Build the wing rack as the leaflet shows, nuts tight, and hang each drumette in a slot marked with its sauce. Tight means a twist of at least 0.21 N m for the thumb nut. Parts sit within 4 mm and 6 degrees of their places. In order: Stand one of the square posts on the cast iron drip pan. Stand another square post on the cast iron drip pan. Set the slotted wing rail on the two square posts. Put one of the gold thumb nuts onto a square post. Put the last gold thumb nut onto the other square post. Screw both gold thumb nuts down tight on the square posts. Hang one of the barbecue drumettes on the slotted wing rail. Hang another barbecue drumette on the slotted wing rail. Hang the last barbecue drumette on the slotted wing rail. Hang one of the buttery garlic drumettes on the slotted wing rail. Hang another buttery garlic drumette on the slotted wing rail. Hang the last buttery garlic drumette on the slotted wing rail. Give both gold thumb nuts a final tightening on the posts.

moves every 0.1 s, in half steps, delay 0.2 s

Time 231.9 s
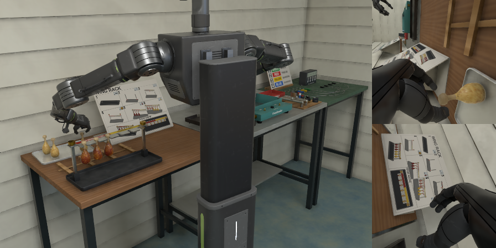C519 R519619715471582549407463507050t512508605i520571605m505570605r492534555l482533550e609557658 L373643652471578556411500454018t513482605i513440605m506464562r491467556l482467550e400575563

Lt500495500i500505500
Lt500495500i500505500
Lt500495500i501505500
Lt500498500i500501500
Lt500493498i501506498r500499499
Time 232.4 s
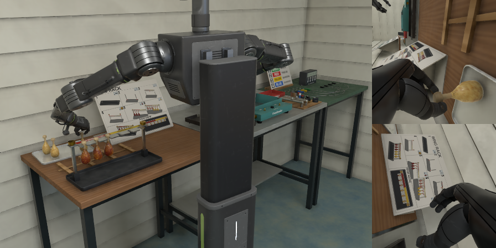C519 R519619715471582549407463507050t512508605i520571605m505570605r492534555l482533550e609557658 L372645653471578556411500454008t513476605i513447606m506464562r491467556l482467550e401577565

Lt501488496i502512496m500500498r500500498l501499498
Lt501485494i502515494m500500497r500500497
Lt501486495l501500498
L502488498t501485496i503515495m500500497r500500498l500500498
L502472496r500500498l500500498
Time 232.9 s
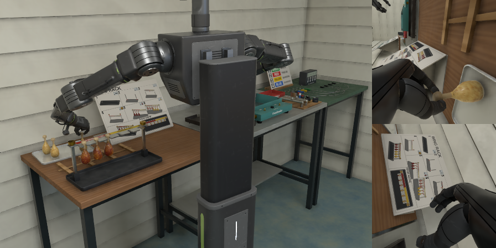C519 R519619715471582549407463507050t512508605i520571605m505570605r492534555l482533550e609557658 L372645653471578556411500454005t513474604i513449605m506464559r491466553l482467548e401577565

L502452496t501485495m500500497r500500498
L502436496r500500498l500499498
L500434498
L500444498m500500497r500499498l500499498
L500460498
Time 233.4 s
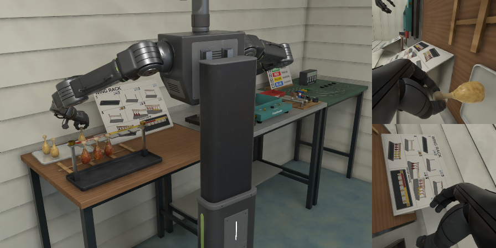C519 R519619715471582549407463507050t512508605i520571605m505570605r492534555l482533550e609557658 L372635653470578555411499454005t513473604i514448605m506464556r492467550l482466545e397571560

L502478498
Lt502486495m500499499r500499498l500499499
hold
hold
B499500499
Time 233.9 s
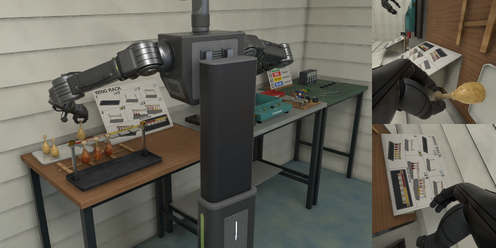C519 R519619715471582549407463507050t512508605i520571605m505570605r492534555l482533550e609557658 L372630653471578556411500454005t513474604i514448605m506463553r492465547l481465543e396569558

B494502491
B486506476
B476510459
B468513446
Lt503486496r500499500 B463515438
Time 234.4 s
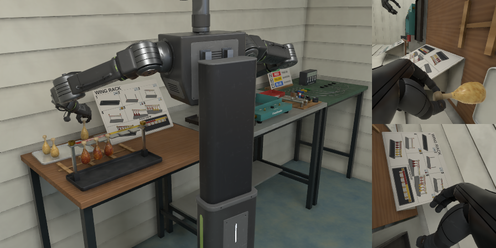C519 R530619710475582551408464514050t512508605i520571605m505570605r492534555l482533550e617557645 L380631658475578557408500460005t513474604i514448605m506463553r492465547l481464543e397569560

B462516435
B463516437
B468514445
B475511457
B484507472
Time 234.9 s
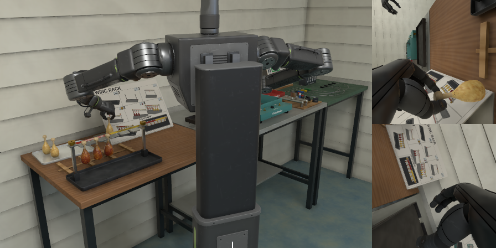C519 R567619681487582556414463534050t512508605i520571605m505570605r492534555l482533550e636557600 L409630665489578562402500482006t515474604i514448605m506463553r492464547l481464543e403569568

hold
hold
hold
hold
hold
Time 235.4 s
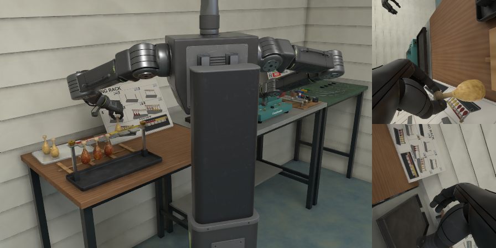C519 R573619675490582556415463538050t512508605i520571605m505570605r492534555l482533550e639557590 L414630667492578562401500487006t515474604i514448605m506463553r492464547l481464543e404569570

hold
hold
hold
hold
hold
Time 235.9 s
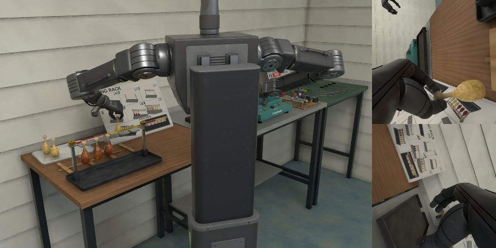C519 R573619675490582556415463538050t512508605i520571605m505570605r492534555l482533550e639557590 L414630666492578562401500487006t515474604i514448605m506463553r492464547l481464543e404569570

hold
hold
L514476479500498500500
L529454460500494500500
L547442437502492498500
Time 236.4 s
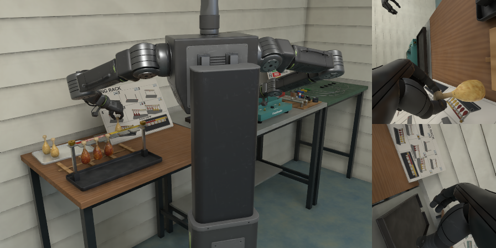C519 R573619675490582556415463538050t512508605i520571605m505570605r492534555l482533550e639557590 L415629666491578562401500487006t515474604i514448605m506463553r492464547l481464543e403568568

L558446420502490496500
L567460408502490496500
L571474403502488496500e471454428
L571488405502488496500e478456438
L569496409502488496500
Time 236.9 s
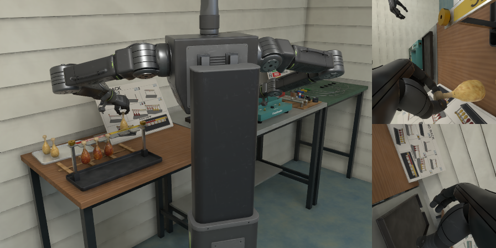C519 R573619675490582556415463538050t512508605i520571605m505570605r492534555l482533550e639557590 L429619647486577563403501477006t515474604i514448605m506463553r492464547l481464543e394558551

L564498418500490496500
L560498424500492496500
L557500428500492496500
L555500430502492496500
L557500426502492496500
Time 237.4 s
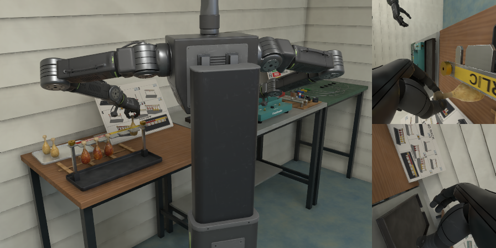C519 R573619675490582556415463538050t512508605i520571605m505570605r492534555l482533550e639557590 L440619631483577562405503470006t515474604i514448605m506463553r492464547l481464543e391553540

L560504422502490496500
L558512420502488496500t500487496
L551522429502488496500t499492497
L518524467502492498500t497505502i498494503m499501510r500502508l501503507
L487524507t498502502i498497503
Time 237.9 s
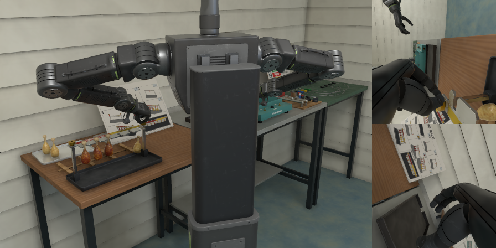C519 R574619675490582556415463538050t512508605i520571605m505570605r492534555l482533550e639557590 L454621613479576561408506462000t514466602i515457603m506463553r492464548l482465543e392557531

L468516532t499500502i499499502
L466510534t500497501i501504500l500500502
L474504524t500495500i501505499
Lt500495498i501506498m500500499
Lt501489496i502512496m500500498r500500498l500500498
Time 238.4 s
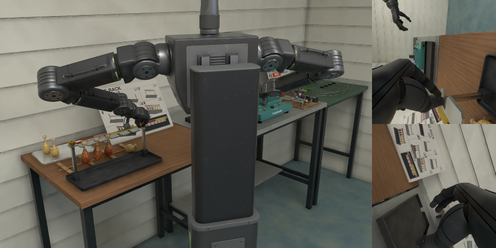C519 R573619675490582556415463538050t512508605i520571605m505570605r492534555l482533550e639557590 L448624618479576561408506461000t513466605i514456606m505464563r492466555l482467550e392559533

Lt501494498i501507498m501500497l501500498
Lt500496498i500505498r500500497l501500498
Lt501495498i500505498m500500497l500500498
Lt500494498r500500498
Lt500495499i500501500m500500499r500499499l500499500
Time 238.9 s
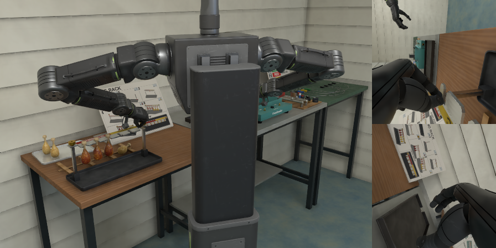C519 R573619675490582556415463538050t512508605i520571605m505570605r492534555l482533550e639557590 L448625619479576561408506461000t512467605i515459605m505464559r492466552l482467547e392559533

Lt500495499i500499500m500500501r500500501
Lm500500502r500500502l500500502
Lt501493498i501503499r500500501l500500501
Lt501496499i500501500
Lr500500501
Lt501494498i500502499
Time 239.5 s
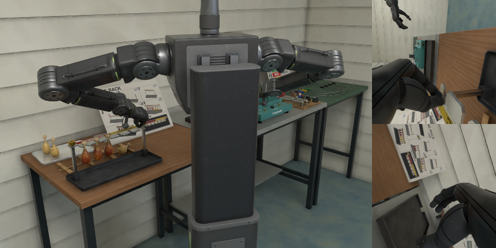C519 R573619675490582556415463538050t512508605i520571605m505570605r492534555l482533550e639557590 L448625619479576561408506461000t512467605i515458605m505464560r492466553l482467548e392559533

L500496496t501494498i501504498m500500499r500500499
L503480492l500500499
L505460486m500500498r500500498
L505452486l500500499
L505456486
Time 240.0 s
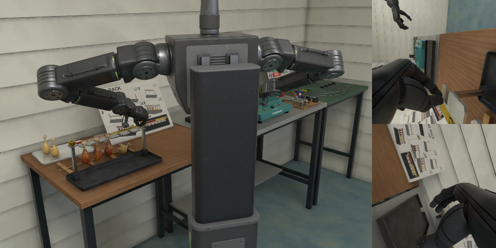C519 R573619675490582556415463538050t512508605i520571605m505570605r492534555l482533550e639557590 L448621618479576561408506461000t512465604i515457605m505464559r492466552l482467547e392557532

L503472490r500499499
L500486494i500504499l501500499
hold
Lt500496498
hold
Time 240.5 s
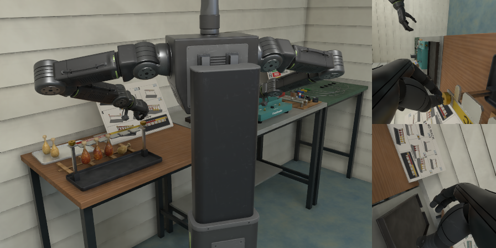C519 R573619675490582556415463538050t512508605i520571605m505570605r492534555l482533550e639557590 L449615616479576561408506461000t512465604i515456606m505464558r492465551l482467546e391553530

hold
B507504501
B518512503
B526517504
B524516504
B515510502
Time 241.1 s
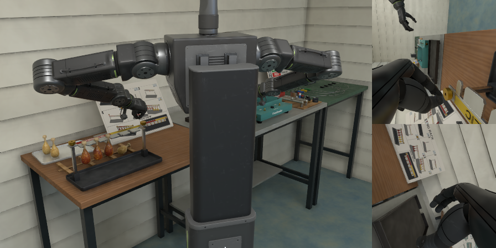C519 R568618680489582556415463538050t512508605i520571605m505570605r492534555l482533550e632557596 L444615620478576562408506460000t512465604i515456606m505464558r492465551l482467546e386553534

hold
hold
Lt501496499
hold
hold
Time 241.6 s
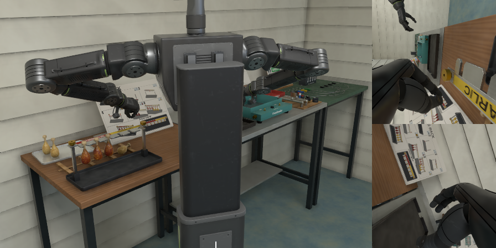C519 R564618683489582556415463537050t512508605i520571605m505570605r492534555l482533550e629557599 L440615623478576562409506460000t512465604i515457606m505464558r492465551l482467546e382553537

hold
hold
hold
L505496492
Li501503498
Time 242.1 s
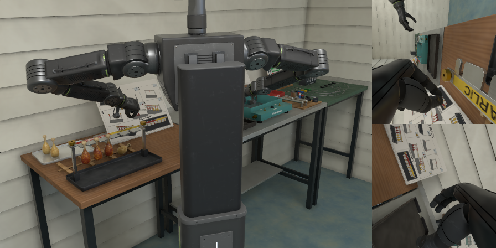C519 R563619684489582556415463537050t512508605i520571605m505570605r492534555l482533550e629557600 L439616624478576561409506460000t512465604i515457606m505464558r492465551l482467546e382553537

Lt501496498
Li501503499
L494500504498506500500t500501500i500499501r500500501l500500501
L489500507494514502500t500514501i500486502m500500502r500500502
L485498513492518501500t500525501i498476501m500500504l500500503
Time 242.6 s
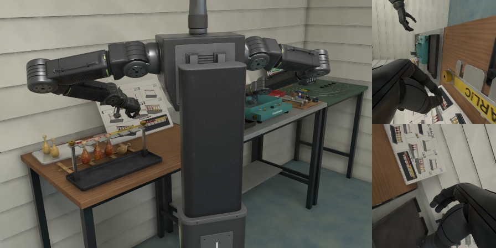C519 R563619684489582556415463537050t512508605i520571605m505570605r492534555l482533550e629557600 L438616624479577561408506462000t512466604i516455606m505464558r492465551l482467547e382553537

L485498517490522501500t500524500i498476499m500500504
L482498521490522501500i498486499r500500502
L482498521490524501500i499495499l500500501
L480502523488528501500t500501500
L478506525486532503500r500501501
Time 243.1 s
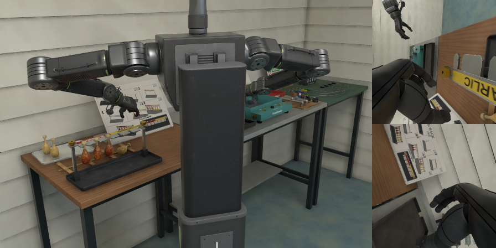C519 R563619684489582556415463537050t512508605i520571605m505570605r492534555l482533550e629557600 L435616628487580558403502476032t512491604i513430606m505464562r492465554l482467549e382551541

L472514534484540503500i500501499
L467524542480548503500i500501500
L462538549478554502500
L464550552476556502500t501499500
L466564550478550502500
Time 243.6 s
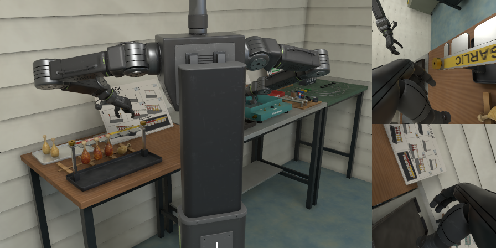C519 R563619684489582556415463537050t512508605i520571605m505570605r492534555l482533550e629557600 L429621637503588548400498508031t512491604i513431606m505464562r492466555l482467550e383556554

L473572546480544505500
L483578539486532505500e551542598
L496578532492522503500e552540582
L502570524496510504500
L505558516
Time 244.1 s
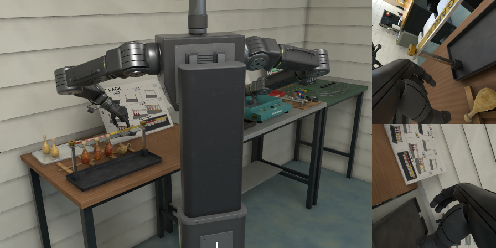C519 R563619684489582556415463538050t512508605i520571605m505570605r492534555l482533550e629557600 L424637647515594532408501539030t513490604i513431606m505464562r492466555l482467550e394567577

L503538508
L502518502
hold
hold
hold
